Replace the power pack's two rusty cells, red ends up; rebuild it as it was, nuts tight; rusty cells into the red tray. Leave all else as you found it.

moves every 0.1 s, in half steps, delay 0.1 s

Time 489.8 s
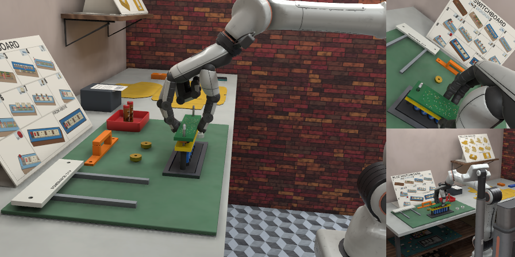C518 R502573467500600498401500513041t521535676i534598678m509598678r486561580l469559572e637519453

Rt500494500i500506500m500506500r500499502l500499502
Rt500489500i500511500m500511500r500500505
Rm500510500r500499506l501497507
Ri500506500r500499504l501499504
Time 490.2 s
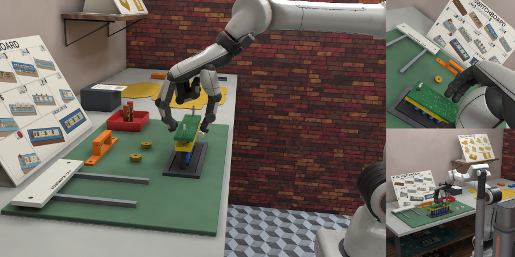C518 R502573467500600498401500513061t521525676i534608678m509608678r486561584l469558576e637519453

Rr500496506l501498507
Rr500497505l501499506
R500498500t500499500r500498505
R500484500r500500503
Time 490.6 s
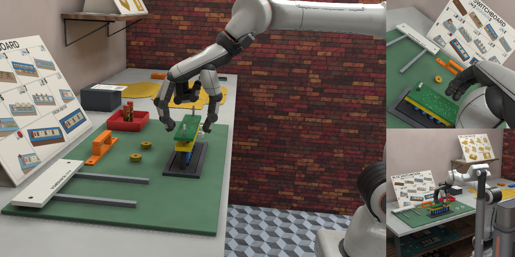C518 R502573467500600498401500513065t521523676i534610678m509610678r486557591l470556583e637519453

R500468500r500500503l500500501
R496456496
R484454490
R463462477
